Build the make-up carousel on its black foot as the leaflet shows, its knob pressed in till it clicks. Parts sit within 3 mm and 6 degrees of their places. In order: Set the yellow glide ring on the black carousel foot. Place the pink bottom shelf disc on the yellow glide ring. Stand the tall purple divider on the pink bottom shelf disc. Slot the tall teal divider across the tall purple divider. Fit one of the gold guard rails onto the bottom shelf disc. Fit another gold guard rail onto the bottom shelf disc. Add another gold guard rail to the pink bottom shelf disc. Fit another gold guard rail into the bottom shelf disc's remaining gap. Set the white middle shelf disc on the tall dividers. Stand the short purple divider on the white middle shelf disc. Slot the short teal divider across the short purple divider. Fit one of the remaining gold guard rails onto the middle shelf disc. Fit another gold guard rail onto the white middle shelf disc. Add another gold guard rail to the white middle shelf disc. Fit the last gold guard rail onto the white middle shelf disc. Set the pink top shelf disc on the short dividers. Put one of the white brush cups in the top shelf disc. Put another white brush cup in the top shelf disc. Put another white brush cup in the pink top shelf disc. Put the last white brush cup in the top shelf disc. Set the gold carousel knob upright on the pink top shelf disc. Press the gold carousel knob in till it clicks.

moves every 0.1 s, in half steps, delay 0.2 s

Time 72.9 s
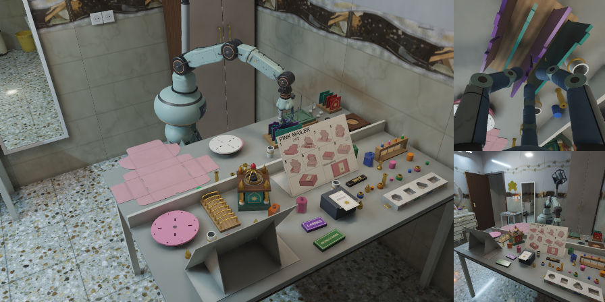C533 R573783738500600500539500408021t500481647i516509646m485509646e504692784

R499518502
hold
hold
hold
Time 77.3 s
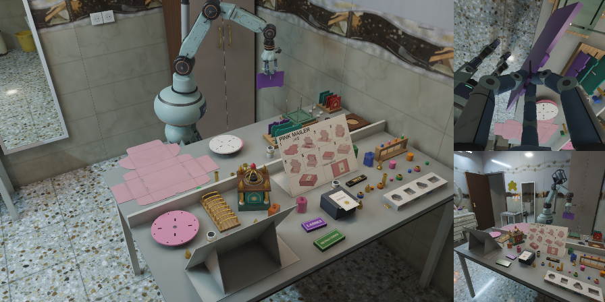C533 R558741813500600499520499402001t500490646i506505644m494505644e478647824

B498499499
Rt500523485m513482487 B494496498
B488492495
Ri488483488 B482489492
B475485489
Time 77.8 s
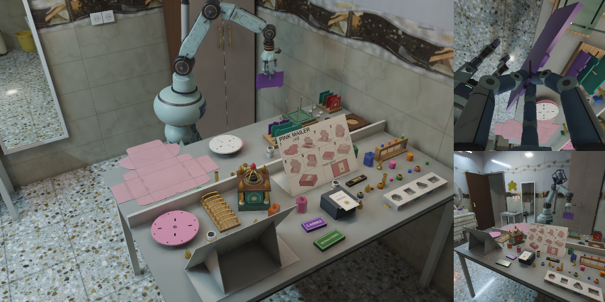C533 R557741812500600499520499402001t500490646i506505644m494505644e477647823

B469481487
Ri489482488m512482488 B465478484
B459475482
B456472481
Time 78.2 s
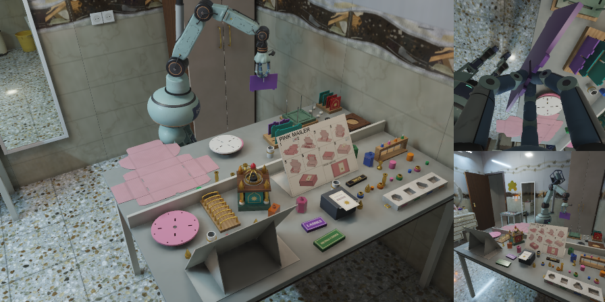C533 R545741804500600499517500401001t500490646i506505644m494505644e465647817

B452470479
B448468477
B444466475
B442465474
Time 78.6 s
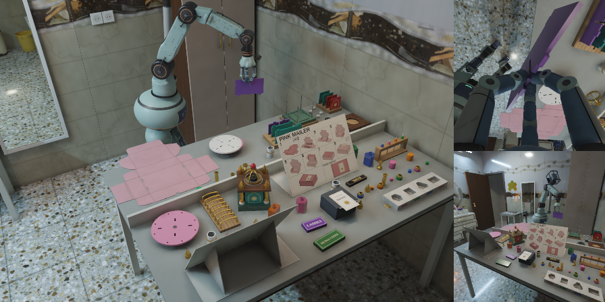C533 R522741790500600500511500401001t500490646i506504644m494505645e443647808

Ri490482489m511482489 B441465474
B440464474
B441464474
B442465475
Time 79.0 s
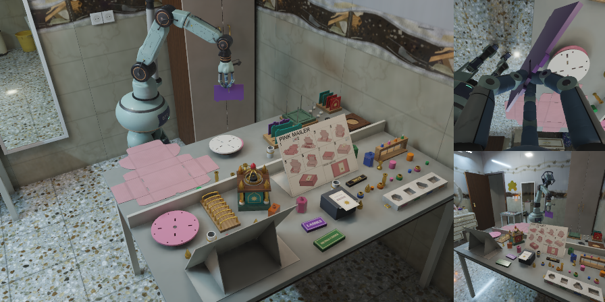C533 R490741773500600500503500400001t500490646i506504644m494505645e413647798

B442465475
Rt500524484i491482489m510482488 B444466475
B448468477
B450469478
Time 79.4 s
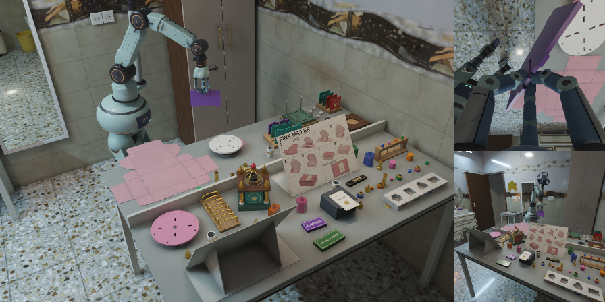C533 R456741759500600500495500400001t500489646i506504644m494504645e381647789

B454472480
B458474481
B463477483
B468480486
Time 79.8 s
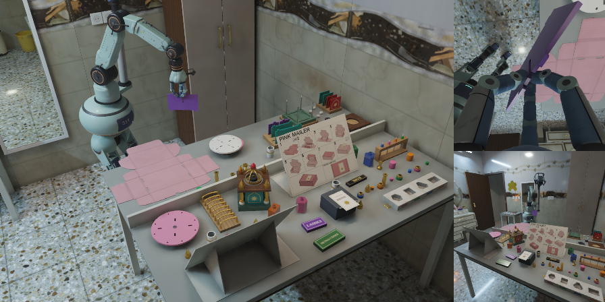C533 R427741749500600500488500401001t500489646i507504644m494504645e354647784

B474484489
B480488491
B486491494
B492495497
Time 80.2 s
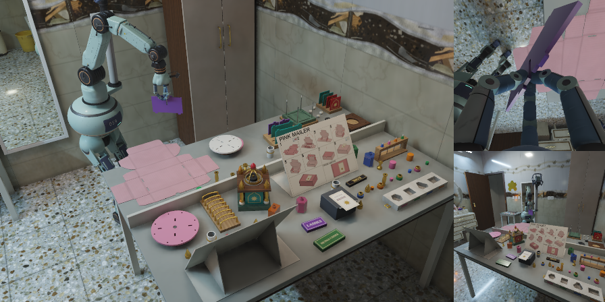C533 R406741743500600500484500401001t500489646i507504644m494504645e336647782

B498498498
B501497497
B502494494
B502490489
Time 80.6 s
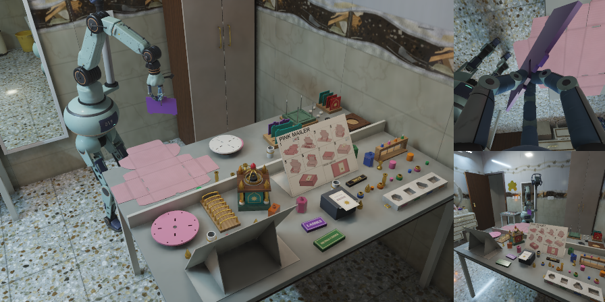C533 R401741742500600500482500402001t500489646i507504644m494504645e331647782

B502486485
B502482481
B503479478
Rt500525483i491483490m509482489 B504476475
